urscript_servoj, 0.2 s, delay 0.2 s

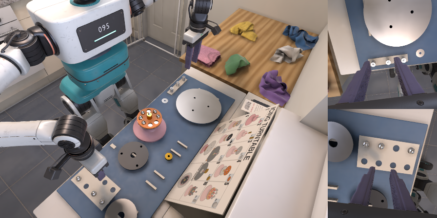R joints 84 64 -81 107 -91 94 -51, 435 -325 106, -1 1 -100, -100 -5 1, 32. L joints 131 59 -121 119 -70 85 -123, 380 269 186, 0 0 -100, 6 -100 0, 50. Torso joints 332. Base. Camera 735 -376 746, -38 49 -78, 76 65 4
servoj([1.4609, 1.1234, -1.4078, 1.8624, -1.5891, 1.6472, -0.8891]) # right
rq_move(191) # right
servoj([2.2835, 1.0373, -2.1071, 2.0849, -1.2295, 1.4914, -2.1473]) # left
rq_move(155) # left
set_torso([0.332])
set_base([0.000, 0.000, 0.0000])

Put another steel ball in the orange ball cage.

servoj([1.3987, 1.1761, -1.4236, 1.7597, -1.6362, 1.5740, -1.0442]) # right
set_base([0.000, 0.000, 0.0001])
